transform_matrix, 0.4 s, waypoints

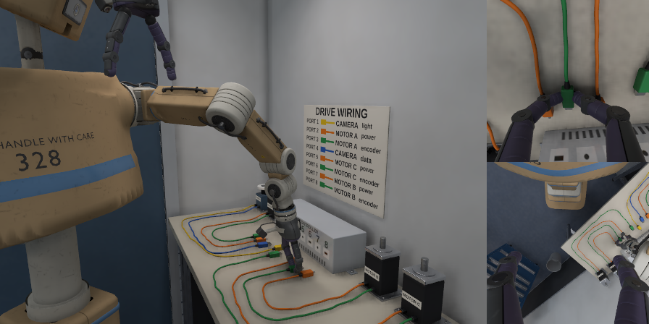R 266 40 1380, 5 0 -100, 0 100 0, 126, tips 0 -74 146, 0 74 147. L 410 420 866, 12 11 -99, -69 73 0, 9, tips 0 13 144, 0 -13 146. Base. Camera 701 -428 1329, -46 87 -18, 89 46 -2
right matrix: -0.999 0.000 0.054 0.266 0.000 1.000 -0.002 0.040 -0.054 -0.002 -0.999 1.380; gripper: 0.126; thumb: 0.000 -0.074 0.146; index: 0.000 0.074 0.147
left matrix: -0.715 -0.688 0.124 0.410 -0.679 0.725 0.112 0.420 -0.167 -0.004 -0.986 0.866; gripper: 0.009; thumb: 0.000 0.013 0.144; index: 0.000 -0.013 0.146
base: 0.000 0.000 0.000

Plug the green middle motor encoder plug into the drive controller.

left matrix: -0.664 -0.738 0.120 0.444 -0.728 0.675 0.122 0.403 -0.171 -0.006 -0.985 0.867; gripper: 0.000; thumb: 0.000 -0.005 0.136; index: 0.000 0.015 0.131
